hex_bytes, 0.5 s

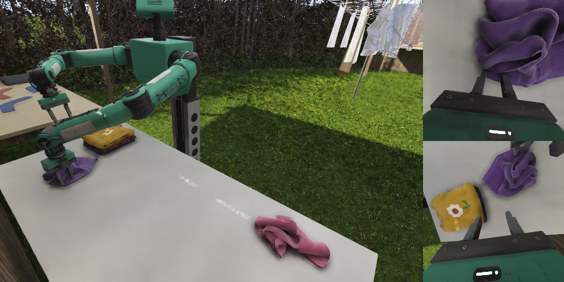R -706 456 977, 23 97 -7, -62 9 -78, 55. L -620 635 753, 0 100 0, 50 0 87, 34. Base. Camera 1461, 1 49 87, 100 -3 0

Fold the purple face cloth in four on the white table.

8008008008008008007F2806805843800800800B09800800800
